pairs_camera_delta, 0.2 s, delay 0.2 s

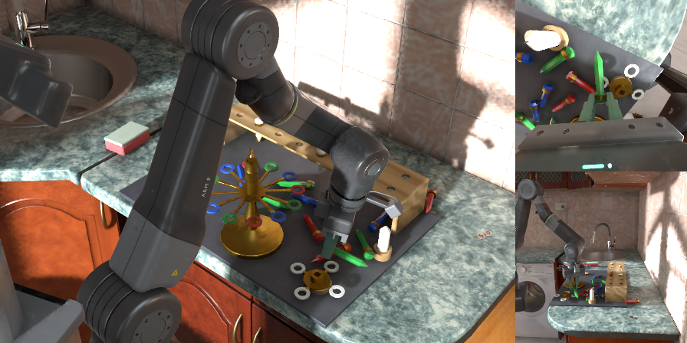R 134 143 1352, -18 75 63, -25 59 -77, 20. Base. Camera 996, 0 -80 -60

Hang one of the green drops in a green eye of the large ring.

position x=-27 y=-68 z=-28 rotation rx=+9.0 ry=-6.8 rz=+26.1 grip=-20 | base forward=+0 left=+0 turn_left=+0.0
